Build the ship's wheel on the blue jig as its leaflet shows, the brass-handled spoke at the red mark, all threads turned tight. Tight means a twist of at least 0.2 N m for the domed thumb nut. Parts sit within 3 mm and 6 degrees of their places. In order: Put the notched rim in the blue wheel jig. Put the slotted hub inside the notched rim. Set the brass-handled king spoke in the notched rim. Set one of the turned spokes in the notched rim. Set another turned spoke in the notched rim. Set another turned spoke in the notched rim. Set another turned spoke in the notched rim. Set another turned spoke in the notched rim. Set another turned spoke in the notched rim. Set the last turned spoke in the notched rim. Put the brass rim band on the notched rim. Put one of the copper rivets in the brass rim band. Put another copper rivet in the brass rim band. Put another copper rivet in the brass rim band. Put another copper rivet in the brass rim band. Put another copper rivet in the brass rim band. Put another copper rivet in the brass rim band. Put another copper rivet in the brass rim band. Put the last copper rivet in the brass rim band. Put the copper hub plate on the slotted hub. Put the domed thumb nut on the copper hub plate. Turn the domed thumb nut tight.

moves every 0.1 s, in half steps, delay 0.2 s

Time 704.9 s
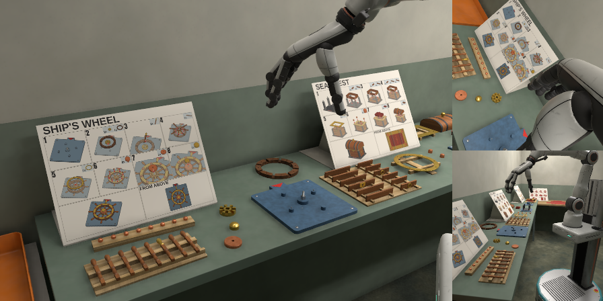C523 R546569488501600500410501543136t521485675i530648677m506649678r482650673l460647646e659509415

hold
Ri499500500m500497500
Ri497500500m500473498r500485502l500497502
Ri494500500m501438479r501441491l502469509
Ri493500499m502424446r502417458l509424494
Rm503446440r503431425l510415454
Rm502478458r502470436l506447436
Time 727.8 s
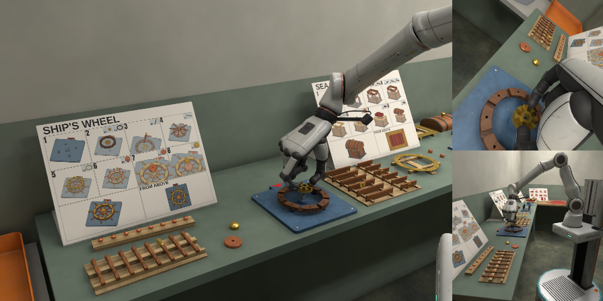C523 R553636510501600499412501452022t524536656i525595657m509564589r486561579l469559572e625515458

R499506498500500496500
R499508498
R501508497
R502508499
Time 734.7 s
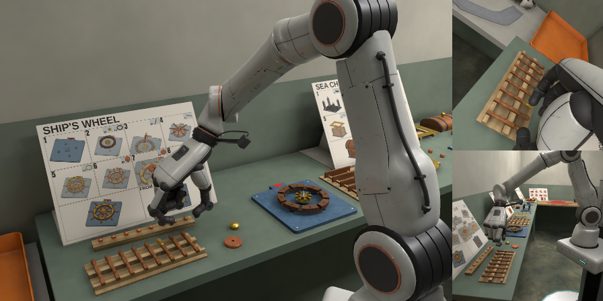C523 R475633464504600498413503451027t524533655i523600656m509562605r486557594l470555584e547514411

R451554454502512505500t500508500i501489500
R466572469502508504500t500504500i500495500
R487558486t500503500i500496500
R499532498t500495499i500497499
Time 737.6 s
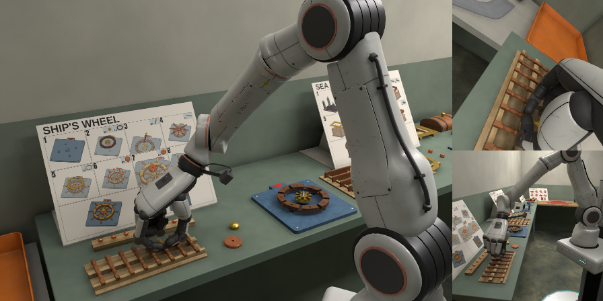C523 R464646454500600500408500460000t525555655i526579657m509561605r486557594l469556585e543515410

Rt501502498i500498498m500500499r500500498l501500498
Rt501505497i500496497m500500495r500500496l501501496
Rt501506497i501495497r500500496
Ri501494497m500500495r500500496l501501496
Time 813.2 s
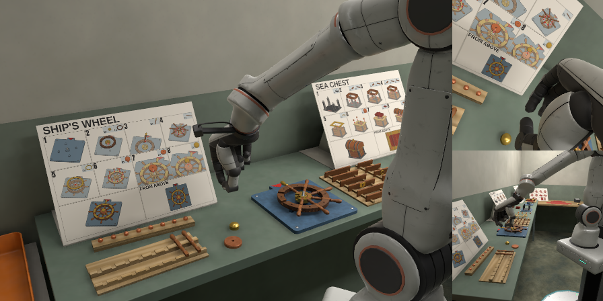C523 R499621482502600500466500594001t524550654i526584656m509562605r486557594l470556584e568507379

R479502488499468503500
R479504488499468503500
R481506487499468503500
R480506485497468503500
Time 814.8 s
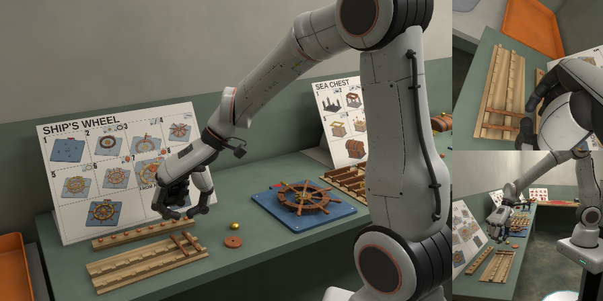C523 R474633462501600502403502476001t524550654i526584656m509562605r486557594l470556584e552511402

hold
hold
hold
R502500499
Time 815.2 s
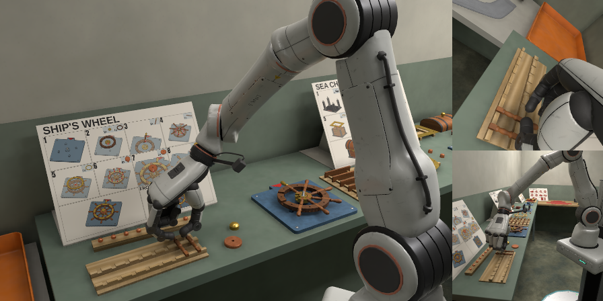C523 R471641458501600500409501459001t524550654i526584656m509562605r486557594l470556584e546514409

R502502499
R502506499
R502508499
R502508499
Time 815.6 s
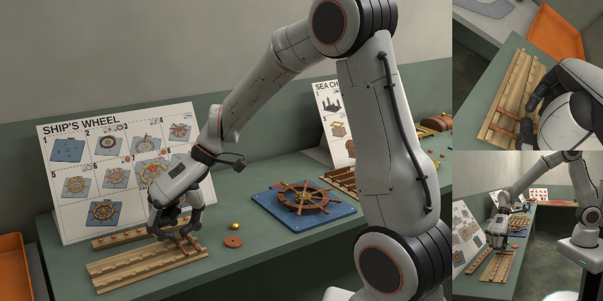C523 R471642458500600500408500460001t524550654i526584656m509562605r486557594l470556584e546514410

R502508499
R500508500
R500508500
R502508499
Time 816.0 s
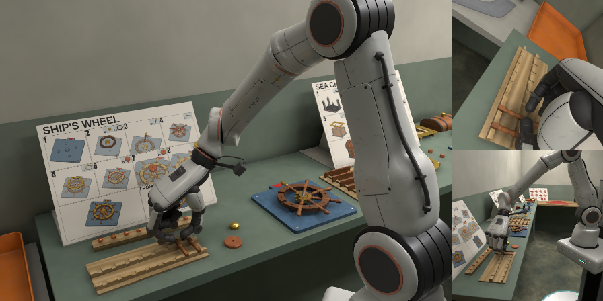C523 R471644458501600500408500460001t524550654i526584656m509562605r486557594l470556584e546515411

R502506499
R502502499
R502500499
hold
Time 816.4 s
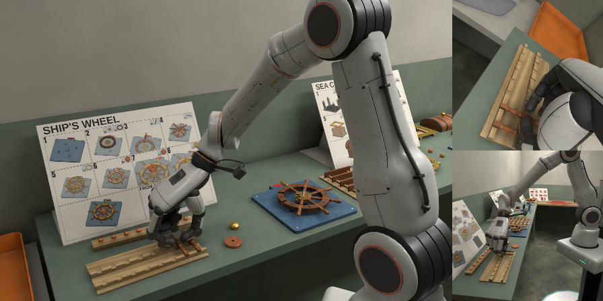C523 R471646459501600500408500460001t524550654i526584656m509562605r486557594l470556584e545515412

hold
Rt500499500
Rt500500501
Rt500504500i500495500
hold
Rt500504500i500495500
Rt500503500i501495500
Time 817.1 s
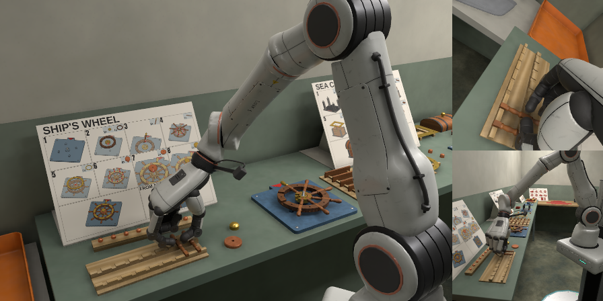C523 R471646459501600500408500460000t524551655i526583656m509562605r486557594l470556584e545515412

Rt500503500i501495500
Rt500499499i500499499
Rt500502498i500498498m500500499r500500499l500500499
Rt501505497i501496497m500499495r500500496l500500496
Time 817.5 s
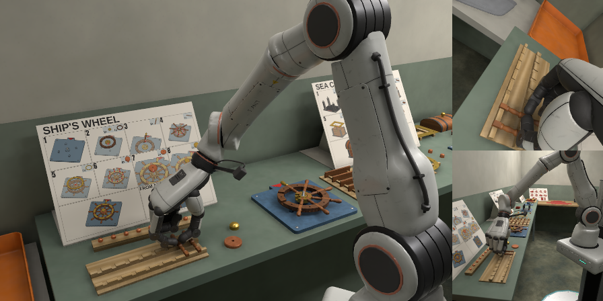C523 R471646459500600500408500460000t524555655i526578658m509562605r486557594l470556584e545515412

Ri501495497l501501496
Rt501506497m500500495r500500496l501501496
Ri501494497m500500495r500500496l501501496
Rr500501496
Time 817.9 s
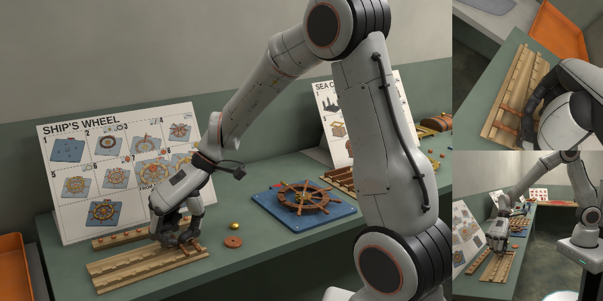C523 R471646459501600500408500460000t524554654i526578657m509561601r486557590l470556581e545515412

Rm500500496r500501496l500501497
Rm500500496r500501496l500501497
hold
Rm500501496r500501496l500501497
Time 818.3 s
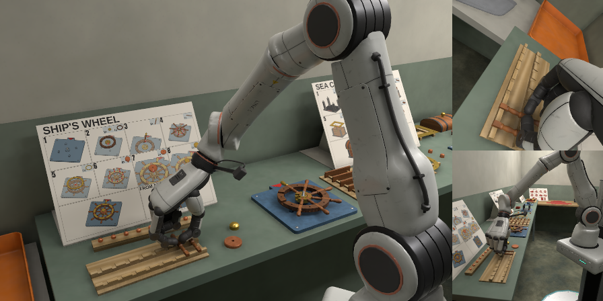C523 R471646459500600500408500460000t524554654i527578657m509561596r486557586l470557577e545515412

hold
R502498499
Rm500502498r499502499l500501499
hold
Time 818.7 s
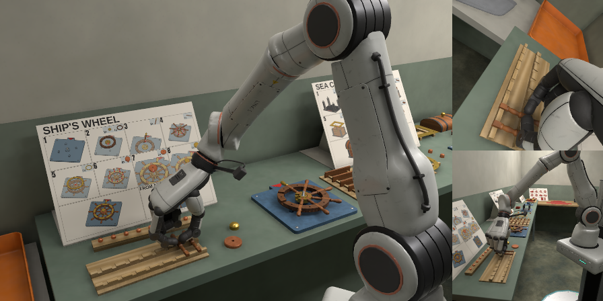C523 R471646459500600500408500460000t524554654i527578657m510562591r486558581l469559573e545515412

hold
R502486499r500502499
R503468501500506500500
R509448511501522502500
R518434525501544502500
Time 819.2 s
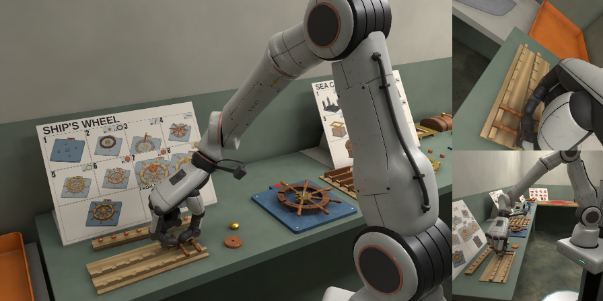C523 R471645459500600500408500460000t524554654i527578657m509564589r486560580l469560572e545515411

R526436537500566500500
R528448542500578500500
R528464538500574500500
R525476530500562500500
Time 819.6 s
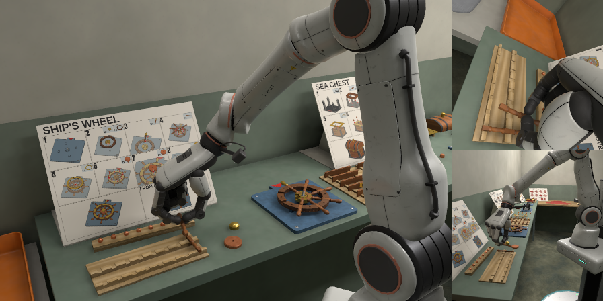C523 R474633464500600500400500491000t524554654i527578657m509564589r486561579l469560572e554510401

R521482528502556499500
R519486522504548498500
R514490516504538498500
R513494514502532499500
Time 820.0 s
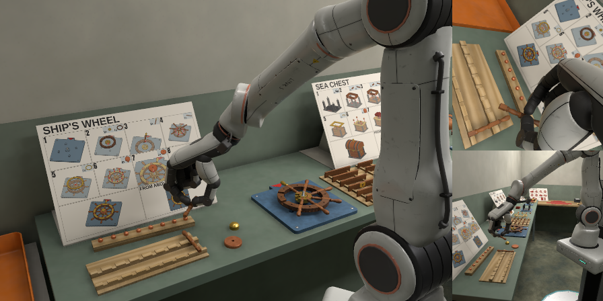C523 R480627472499600498409500540000t524554654i527578657m509564589r486561579l469560572e560507390

R513494514501532497500
R513494514501532497500
R513492514502530499500
R515494513502530499500
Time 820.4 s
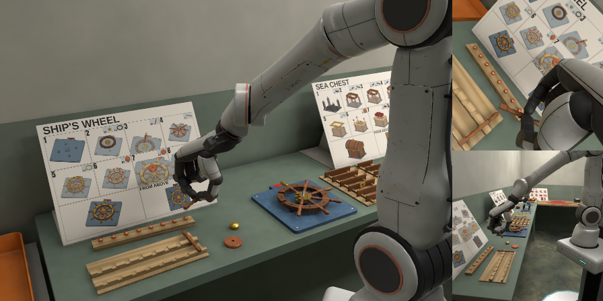C523 R483625475500600499423500564000t524554654i527578657m509564589r486561579l469560572e563507386

R514496511502530499500
R512496512501530497500
R515496513501530497500
R515494513501530497500
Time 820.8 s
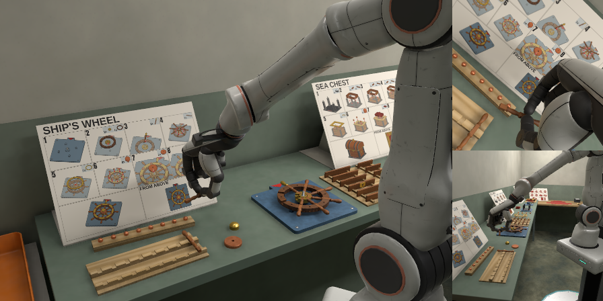C523 R486623478499600499441500581000t524554654i527578657m509564589r486561579l469560572e564507384

R516494515499534498500
R519494518500542500500
R522496519501548497500
R524496520501552497500
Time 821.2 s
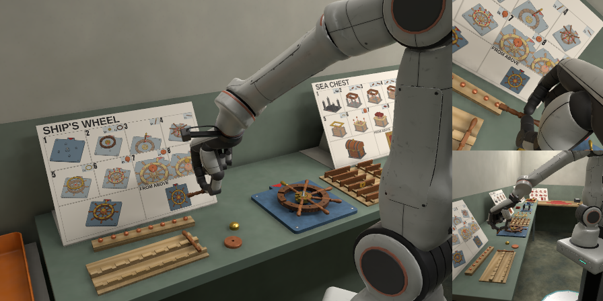C523 R488623481499600499459500591000t524554654i527578657m509564589r486561579l469560572e564507384

R531496525501564497500
R539496528501580497500
R544498528499588498500
R546500528498590496500
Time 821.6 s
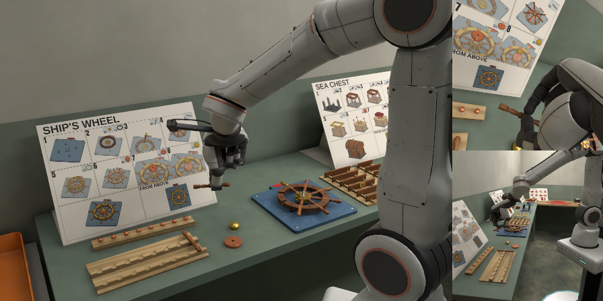C523 R494621486498600500503501600000t524554654i527578657m509564589r486561579l469560572e561507387

R547502527498590495500
R548504524498592496500
R549506521498590496500
R550508519497588497500
